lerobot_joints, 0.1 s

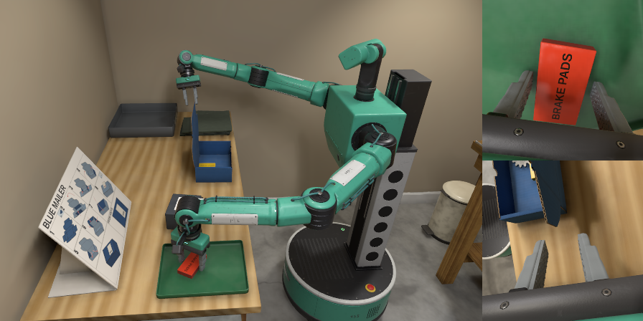R joints 97 29 -76 37 112 -107 -71, 762 -300 236, -12 50 -85, 99 -2 -15, 35. L joints 84 46 -84 52 86 -88 66, 738 504 20, 0 0 -100, 87 -49 1, 66. Torso joints 510. Base. Camera 663 1304 880, -8 -85 -52, -100 8 2
{"right_j1.pos": 97.5, "right_j2.pos": 29.3, "right_j3.pos": -76.3, "right_j4.pos": 36.7, "right_j5.pos": 112.4, "right_j6.pos": -106.6, "right_j7.pos": -70.7, "right_grip.pos": 32, "left_j1.pos": 83.8, "left_j2.pos": 45.7, "left_j3.pos": -83.6, "left_j4.pos": 51.8, "left_j5.pos": 85.6, "left_j6.pos": -88.4, "left_j7.pos": 66.2, "left_grip.pos": 60, "t1.pos": 510.2, "forward.pos": 0.0, "left.pos": 0.0, "turn_left.pos": 0.0}

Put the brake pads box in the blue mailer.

{"right_j1.pos": 97.5, "right_j2.pos": 29.3, "right_j3.pos": -76.3, "right_j4.pos": 36.7, "right_j5.pos": 112.4, "right_j6.pos": -106.6, "right_j7.pos": -70.7, "right_grip.pos": 32, "left_j1.pos": 83.8, "left_j2.pos": 45.8, "left_j3.pos": -83.6, "left_j4.pos": 51.9, "left_j5.pos": 85.5, "left_j6.pos": -88.4, "left_j7.pos": 66.3, "left_grip.pos": 59, "t1.pos": 510.2, "forward.pos": 0.1, "left.pos": -0.1, "turn_left.pos": 0.0}
